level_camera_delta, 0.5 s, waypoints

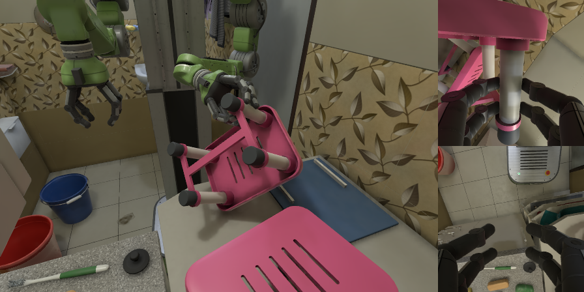R -303 255 521, 0 100 0, 98 0 18, 39, tips 18 -28 147, 18 27 146, -18 27 146, -18 -27 146. L 56 205 459, 57 12 -81, 52 -82 24, 20, tips 18 17 145, 18 -19 146, -18 -19 145, -18 17 145. Base. Camera 487, 0 55 84, 100 1 0

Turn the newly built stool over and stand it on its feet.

R500500501500500500501t500500500i500501500m500501500r500499500 L457496470528534450485t500463476i500551461m500551462r500452463
